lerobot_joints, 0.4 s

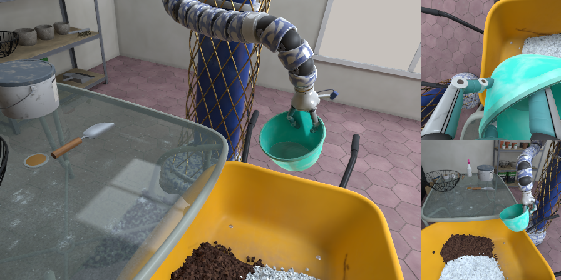R joints -47 29 -11 4 19 -31 83, 381 632 945, -28 24 -93, 93 -15 -32, 29, tips 0 -1 137, 28 18 145, -28 18 145. Torso joints 541. Camera 1351 781 1474, -72 -40 -57, -53 85 7
{"j1.pos": -47.1, "j2.pos": 28.7, "j3.pos": -11.3, "j4.pos": 3.8, "j5.pos": 18.8, "j6.pos": -31.2, "j7.pos": 83.2, "grip.pos": 20, "thumb_x.pos": 0.0, "thumb_y.pos": -0.8, "thumb_z.pos": 136.8, "index_x.pos": 27.7, "index_y.pos": 18.3, "index_z.pos": 145.3, "middle_x.pos": -28.1, "middle_y.pos": 18.0, "middle_z.pos": 145.0, "t1.pos": 540.8}

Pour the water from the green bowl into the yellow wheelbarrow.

{"j1.pos": -46.3, "j2.pos": 28.7, "j3.pos": -12.2, "j4.pos": 4.1, "j5.pos": 17.0, "j6.pos": -31.3, "j7.pos": 83.9, "grip.pos": 27, "thumb_x.pos": 0.0, "thumb_y.pos": 12.1, "thumb_z.pos": 125.7, "index_x.pos": 32.9, "index_y.pos": 10.0, "index_z.pos": 144.8, "middle_x.pos": -33.0, "middle_y.pos": 10.9, "middle_z.pos": 144.7, "t1.pos": 535.7}
